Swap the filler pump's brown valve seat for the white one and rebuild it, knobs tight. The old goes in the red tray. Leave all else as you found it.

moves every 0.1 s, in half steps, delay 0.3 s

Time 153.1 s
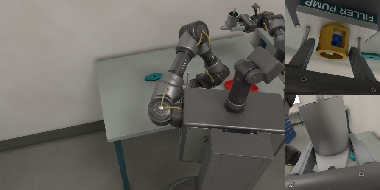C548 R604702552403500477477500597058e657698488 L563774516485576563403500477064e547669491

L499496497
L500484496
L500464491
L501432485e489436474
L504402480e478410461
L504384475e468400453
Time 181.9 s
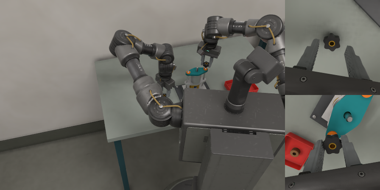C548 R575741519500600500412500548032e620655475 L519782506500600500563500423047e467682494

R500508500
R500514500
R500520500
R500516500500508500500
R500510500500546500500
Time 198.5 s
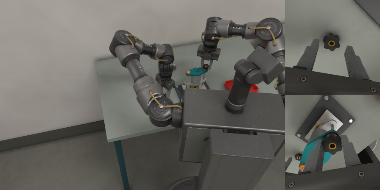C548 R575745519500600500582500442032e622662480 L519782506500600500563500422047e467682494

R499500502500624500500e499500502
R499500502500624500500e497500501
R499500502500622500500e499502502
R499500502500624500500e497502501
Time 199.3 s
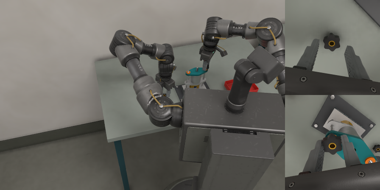C548 R575745519500600500433500426032e623662480 L519782506500600500563500422047e467682494

R500500500500532500500
hold
hold
R500500500500500500514
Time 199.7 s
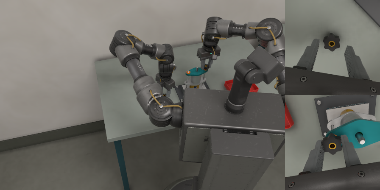C548 R575745519500600500404500471032e623663480 L519782506500600500563500422047e467682494

hold
hold
hold
R500500500500492500500
R500500500500454500500
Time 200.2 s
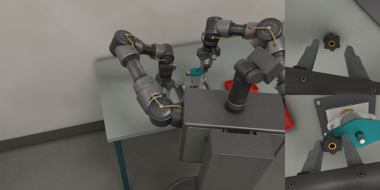C548 R575745519500600500404500472046e623663480 L519782506500600500563500422047e467682494

R500500500500410500500e492476486
R500500500500384500500
R501498498500380500500
R501498498500380500500
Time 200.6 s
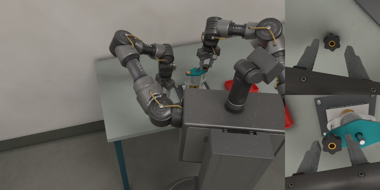C548 R575745519500600500412500453046e622661479 L519782506500600500563500422047e467682494

R500500500500378500500e485472481
R500500500500378500500e487480486
R500500500500378500500e496492495
R500500500500378500500e500498500
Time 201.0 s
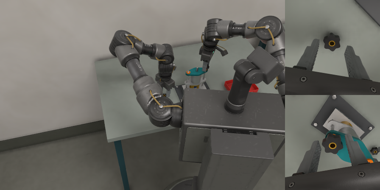C548 R575745519500600500475500403046e620656476 L519782506500600500563500422047e467682494

R500500500500378500500e501498498
R500500500500376500500e501498498
R500498500500378500500e503500499
R500498500500380500500e503500499
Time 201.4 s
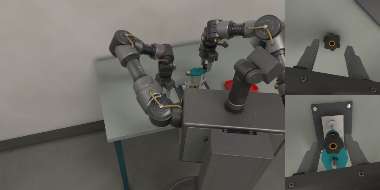C548 R575745519500600500547500412046e619655475 L519782506500600500563500422047e467682494

R501500498500378500500e503500499
R500500500500378500500e503500499
R500500500500378500500e501498498
R500500500500378500500e499498497
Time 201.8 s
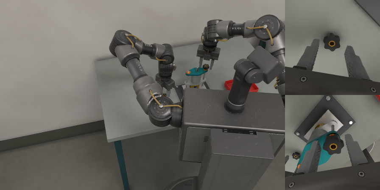C548 R575745519500600500599500487046e619655475 L519782506500600500563500422047e467682494

R500500500500378500500e501498498
R500500500500380500500e504502502
R500500500500378500500e504502502
R501500498500380500500e501498498
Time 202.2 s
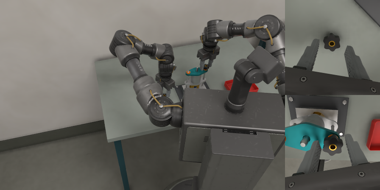C548 R575745519500600500575500566046e619654474 L519782506500600500563500422047e467682494

R500498500500378500500e499496497
R500498500500378500500e500500500
R500500500500376500500e502502501
R500502500500378500500
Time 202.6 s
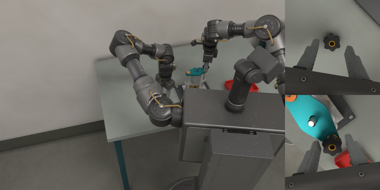C548 R575745519500600500511500599046e619654475 L519782506500600500563500422047e467682494

R500500500500388500500
R501498498500424500500
R501498498500468500477
hold
